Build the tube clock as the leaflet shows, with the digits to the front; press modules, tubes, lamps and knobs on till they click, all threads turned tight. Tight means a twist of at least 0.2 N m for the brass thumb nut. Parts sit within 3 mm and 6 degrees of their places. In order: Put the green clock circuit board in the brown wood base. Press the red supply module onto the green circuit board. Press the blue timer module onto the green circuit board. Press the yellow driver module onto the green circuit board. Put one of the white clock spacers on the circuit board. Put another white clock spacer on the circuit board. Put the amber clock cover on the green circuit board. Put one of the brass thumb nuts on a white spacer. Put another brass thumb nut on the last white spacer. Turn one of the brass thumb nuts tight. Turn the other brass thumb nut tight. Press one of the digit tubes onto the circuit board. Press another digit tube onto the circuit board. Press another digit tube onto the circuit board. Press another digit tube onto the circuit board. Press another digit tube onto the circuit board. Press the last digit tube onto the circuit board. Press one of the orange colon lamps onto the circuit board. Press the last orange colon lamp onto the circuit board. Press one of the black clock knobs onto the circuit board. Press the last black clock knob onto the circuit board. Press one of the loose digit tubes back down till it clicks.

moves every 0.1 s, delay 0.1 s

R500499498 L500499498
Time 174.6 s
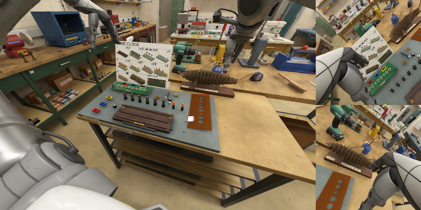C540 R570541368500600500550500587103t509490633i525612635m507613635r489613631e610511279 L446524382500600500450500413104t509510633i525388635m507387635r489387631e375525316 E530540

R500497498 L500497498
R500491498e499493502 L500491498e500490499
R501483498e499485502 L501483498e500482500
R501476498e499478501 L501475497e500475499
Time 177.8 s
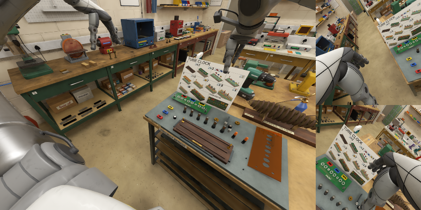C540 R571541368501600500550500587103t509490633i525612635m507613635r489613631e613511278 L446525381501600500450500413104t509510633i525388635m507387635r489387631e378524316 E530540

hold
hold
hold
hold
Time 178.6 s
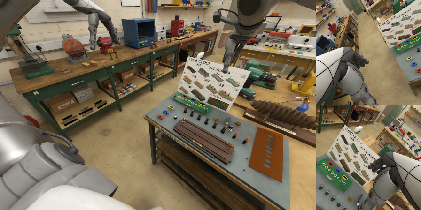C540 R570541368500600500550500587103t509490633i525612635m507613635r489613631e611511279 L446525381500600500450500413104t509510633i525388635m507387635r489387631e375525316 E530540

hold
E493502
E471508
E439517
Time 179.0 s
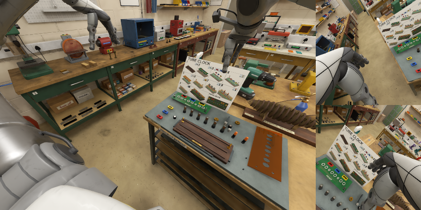C540 R569541369500600500549500587103t509490633i525612635m507613635r489613631e610511280 L444524381500600500451500413104t509510633i525388635m507387635r489387631e374525314 E529541

E408525
E391530
E394529
E418522
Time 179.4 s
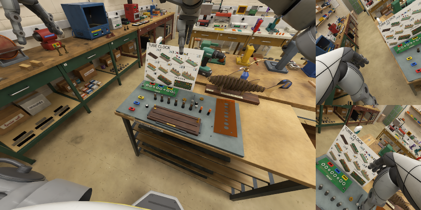C546 R515539386500600500515500599103t509490633i525612635m507613635r489613631e585509317 L394522353500600500485500401104t509510633i525388635m507387635r489387631e352523266 E509546

hold
hold
hold
hold
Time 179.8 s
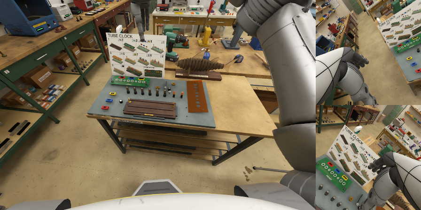C549 R481538386500600500493500600103t509490633i525612635m507613635r489613631e564508334 L370521328500600500507500400104t509510633i525388635m507387635r489387631e348522234 E496550

hold
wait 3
R499500497499500502500
R495502495498501506500
R490504491496501510500e502506502
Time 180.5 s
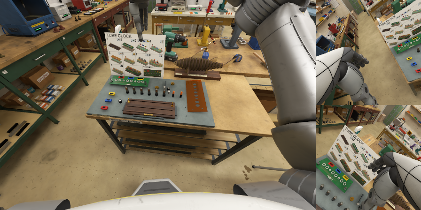C549 R480538386499600499493501600103t509490633i525612635m507613635r489613631e564508335 L370521327500600500507500400104t509510633i525388635m507387635r489387631e348522233 E496550

R485505488493502515500e504506502
R481504484490504520500e505509503
R477503480487505524500e509513503
R473500475483507528500e511515503
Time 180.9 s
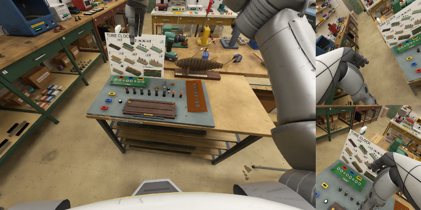C549 R471541380476596489496511599103t509490633i525612635m507613635r489613631e566511335 L370521327500600500507500400104t509510633i525388635m507387635r489387631e348522233 E496550

R471495472478509532500e511517504
R471487470473511535500e513520504
R474480470467514537500e514522504
R479472471461516538500e517524503
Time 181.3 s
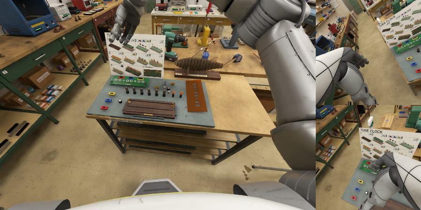C549 R457537368434568468497541591103t509490633i525612635m507613635r489613631e571517337 L370521327500600500507500400104t509510633i525388635m507387635r489387631e348522233 E496550

R484463476454518539500e518525502
R492457484447520539500e520526501
R501453495439521538500e519530501
R511453507433521537500e522530499
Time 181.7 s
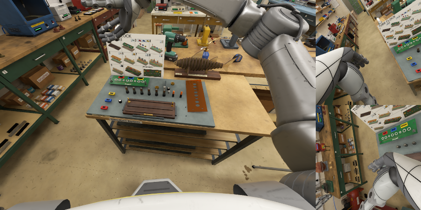C549 R450519360405499467483586548103t509490633i525612635m507613635r489613631e578525337 L370521327500600500507500400104t509510633i525388635m507387635r489387631e348522233 E496550

R521458521428520536500e521531498
R530466534423519535500e522533497
R538477544419517535500e522532495
R544489550417516535500
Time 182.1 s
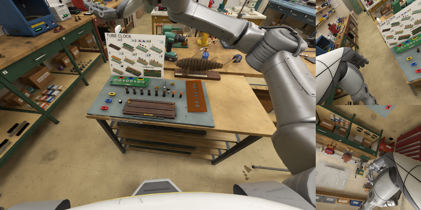C549 R458501372419449528442574466103t509490633i525612635m506613635r489613631e588536336 L369522327500600500507500400104t509510633i525388635m507387635r489387631e348523233 E496550

R548501552416515536500
R549507548419515537500
R548514541422515537500
R545516530429515536500
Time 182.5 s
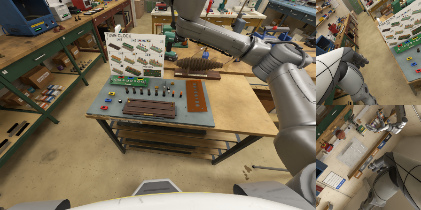C549 R478503396450490586417476449103t509490633i525612635m506613635r489613631e597544333 L369521327500600500507500400104t509510633i525388635m507387635r489387631e348522233 E496550

R541518518435516534500
R538519508442517530500
R537522500448518526500
R539529494452519522500
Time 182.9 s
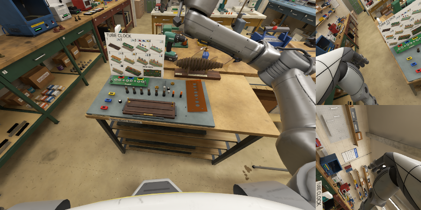C549 R495513403460549578439423517103t509490633i525612635m506613635r489613631e603548330 L369521327500600500507500400104t509510633i525388635m507387635r489387631e348522233 E496550

R545537490456520517500
R554547486460521511500
R566560481462523504500e533507477
R577571476465522496500e537512471
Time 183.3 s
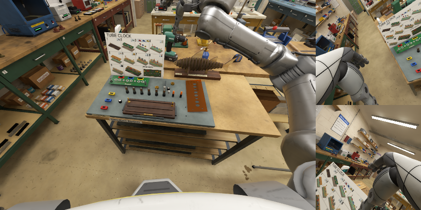C549 R514532398464580549468441574103t509490633i525612635m506613635r489613631e611549325 L369521327500600500507500400104t509510633i525388635m507387635r489387631e348522233 E496550

R581573471470519491500e539511466
R575566469475515488500e538506464
R564554468480511487500e530503468
R554544470483508487500e525500472
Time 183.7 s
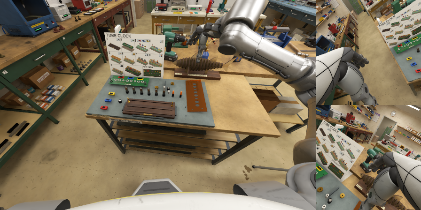C549 R545561386483596520486477596103t509490633i525612635m506613635r489613631e627554311 L369521327500600500507500400104t509510633i525388635m507387635r489387631e347522233 E496550

R544535473486506489500e519499477
R534526477489505491500e513499483
R525517482492503493500e509498488
R516511488495501496500
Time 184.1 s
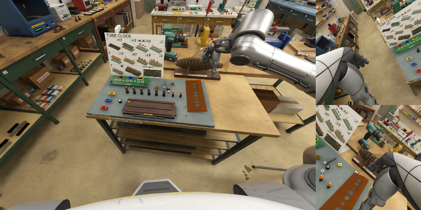C549 R562575375497600504492496600103t509490633i525612635m506613635r489613631e636554301 L369521327500600500507500400104t509510633i525388635m507387635r489387631e348522233 E496550

R508505493497500498500
hold
hold
hold
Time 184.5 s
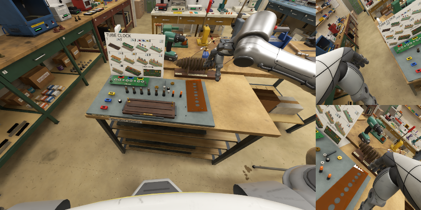C549 R565576373500600500493500600103t509490633i525612635m506613635r489613631e638553298 L369521327500600500507500400104t509510633i525388635m507387635r489387631e348521233 E496550

hold
hold
R501499498
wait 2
R501499499
Le499500502
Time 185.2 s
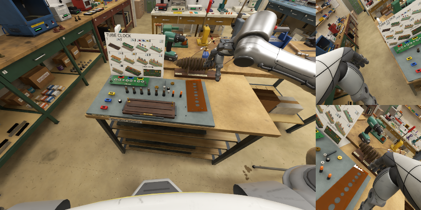C549 R565576372500600500493500600103t509490633i525612635m506613635r489613631e638553298 L369521327500600500507500400104t509510633i525388635m507387635r489387631e348521233 E496550

Le498505506
Le497509509
Le498510512
Le498511514
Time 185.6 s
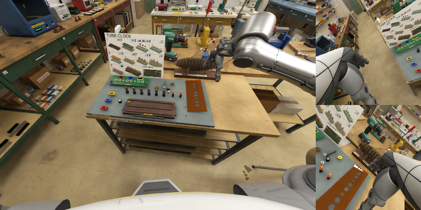C549 R565577372500600500493500600103t509490633i525612635m506613635r489613631e638553298 L369521327500600500507500400104t509510633i525388635m507387635r489387631e347524236 E496550

R497499500500501500500 L503501502e499508514
R489499504 L508504512500501500500e501495508
R480500509500501501500 L514509523500502499500e504483506
R473502513500502501500 L518516533e503493519
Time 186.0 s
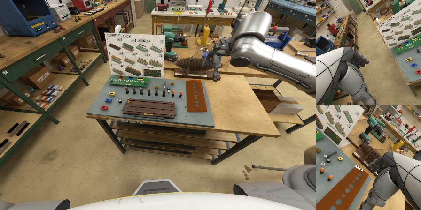C549 R562577374500600500494500600103t509490633i525612635m506613635r489613631e636554300 L371523331500600500506500400104t509510633i525388635m507387635r489387631e346527241 E496550

R469505515500502501500 L521521539501502498500
R465506517501502501500 L524525543501503498500
R462507518501502502500 L524526543501503498500
R462507516501502502500 L524526541501502498500
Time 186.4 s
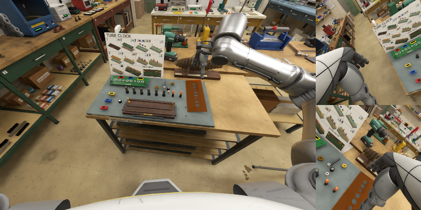C549 R549579380498600500497500600103t509490633i525612635m506613635r489613631e626558311 L380532347502600499503499400104t509510633i525388635m507387635r489387631e348529253 E496550

R463507515501502502500 L525526540501502498500
R464508516501502502500 L524526539501502499500
R464509517501502502500 L524528540501502499500
R464509517501502501500 L523529540501503498500
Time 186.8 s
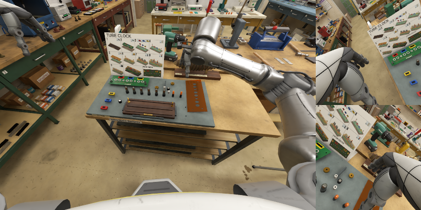C549 R533582388496600500500500600103t509490633i525612635m506613635r489613631e612562322 L389543364504600499500499400104t509510633i525388635m507387635r489387631e352539271 E496550

R464509517501502501500 L523530540e519527537
R464510516501503502500 L522530538501502499500e521528536
R464510516 L522531537501502499500
R464511516501502502500 L522532537501502498500
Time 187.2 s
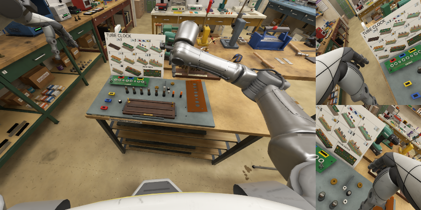C549 R518587395494600501503500600103t509490633i525612635m506613635r489613631e598565329 L399555381507600499497499400104t509510633i525388635m507387635r489387631e359549286 E496550

R464511516501502502500 L522533537502502498500
R465512516501502502500 L521534536502502499500
R465512516501502502500e464502509 L520535536501502499500
R465513516501502502500 L519536535501502499500
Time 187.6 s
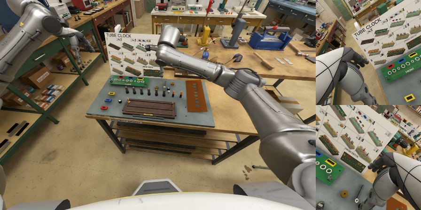C549 R502592402492600501506500600103t509490633i525612635m506613635r489613631e583567334 L407569396509600499494500400104t509510633i525388635m507387635r489387631e368557297 E496550

R466515516501503502500 L519538533501502499500
R466516516 L518540531501502499500
R467517515501502502500 L517541530501501499500
R469520514501502502500 L515544527502501499500
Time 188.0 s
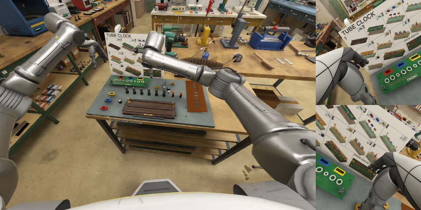C549 R487599409491600501509500600103t509490633i525612635m506613635r489613631e567568337 L415585410510599498490500400104t509510633i525388635m507387635r489387631e378564306 E496550

R472522513501502502500 L513546524502501499500
R477522511501502502500 L510548518501501499500
R482522508 L507545512
R490520505 L504537506
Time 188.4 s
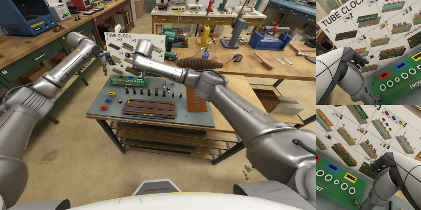C549 R476608414489599501512500599103t509490633i525612635m506613635r489613631e553571336 L420604420512599499488500401104t509510633i525388635m507387635r489387631e388572311 E496550

R496515502e491504498 L501524501
R500507499 L501511499
R502501499
hold
